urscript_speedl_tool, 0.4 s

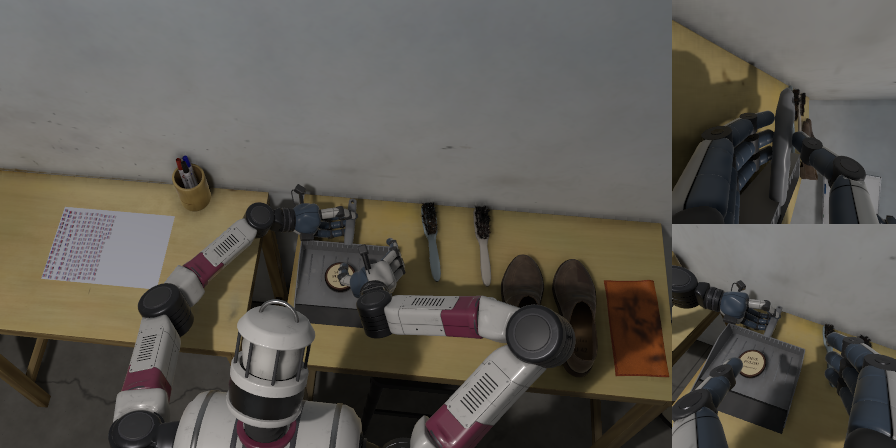R 24 1520 762, -5 60 80, 95 -22 23, 96, tips 0 -58 145, 23 56 146, 0 56 146, -23 56 147. L -22 1674 955, 94 30 18, 32 -94 -10, 17, tips 0 17 144, 23 -20 147, 0 -18 147, -23 -16 146. Camera 2479, -3 87 49, 100 3 0

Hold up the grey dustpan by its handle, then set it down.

speedl(in_tool([0.000, 0.000, 0.000, 0.00, 0.00, 0.00]), a=5) # right
rq_move(61) # right
set_thumb([0.000, 0.000, 0.000]) # right
set_index([0.000, 0.000, 0.000]) # right
set_middle([0.000, 0.000, 0.000]) # right
set_ring([0.000, 0.000, 0.000]) # right
speedl(in_tool([0.001, 0.000, 0.001, 0.00, 0.00, 0.00]), a=5) # left
rq_move(201) # left
set_thumb([0.000, 0.032, 0.006]) # left
set_index([0.000, -0.024, 0.004]) # left
set_middle([0.000, -0.026, 0.004]) # left
set_ring([0.000, -0.030, 0.006]) # left
